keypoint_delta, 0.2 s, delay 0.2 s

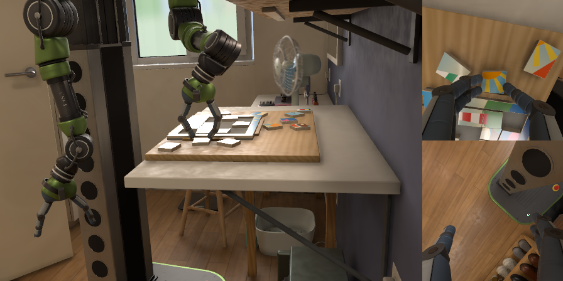R -441 497 1069, -4 99 13, 88 -3 47, 126, tips 0 -75 146, 12 74 147, -12 74 147. L -40 256 1096, 1 100 0, -99 1 13, 35, tips 0 26 146, 12 -25 147, -12 -25 147. Base. Camera 1166, -1 25 97, 100 5 0

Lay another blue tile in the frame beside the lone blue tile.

R500500500i500500500m500500500 L500507500496501501505501500t500501500i500500500m500500500 B500500500
